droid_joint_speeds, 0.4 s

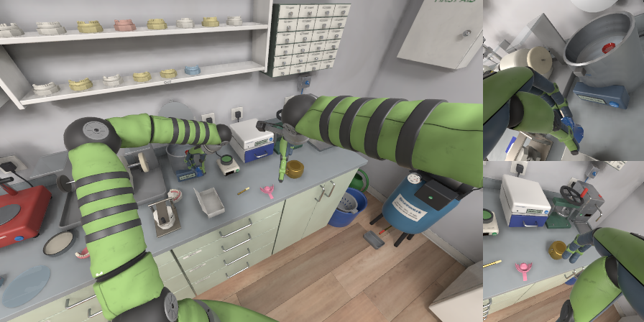R joints -50 18 -6 103 -48 53 66, 520 41 348, 0 0 -100, 100 0 0, 118, tips 15 -28 141, 23 110 144, 6 110 144. L joints 37 35 48 104 -83 94 127, 582 412 154, -9 9 -99, -4 -100 -9, 31, tips 15 -18 147, 23 -63 144, 6 -64 144. Torso joints 503. Camera 53 29 745, 72 24 -65, 32 -95 0

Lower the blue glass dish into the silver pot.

[0.00, 0.00, 0.00, 0.00, 0.00, 0.00, 0.00, 0.00, 0.000, 0.000, 0.000, 0.000, 0.000, 0.000, 0.000, 0.000, 0.000, 0.03, 0.08, -0.04, -0.60, -0.12, -0.01, -0.56, 0.87, 0.000, 0.000, 0.000, 0.000, 0.000, 0.000, 0.000, 0.000, 0.000, 0.000]
